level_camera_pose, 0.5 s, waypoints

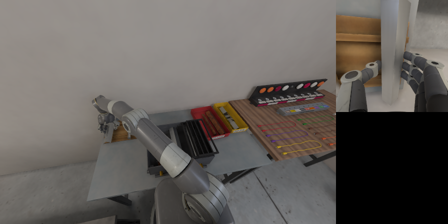R -482 767 554, -14 99 -3, -97 -14 -17, 50, tips 0 -38 175, 30 36 178, 0 36 178, -30 36 178. Base. Camera 788, 0 72 70, 100 0 0
R379692388486599497403486483050t500500500i500500500m500500500r500500500 B500500500

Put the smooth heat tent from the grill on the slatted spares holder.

R379694388486599497403486483055t500497500i500503500m500503500r500503500
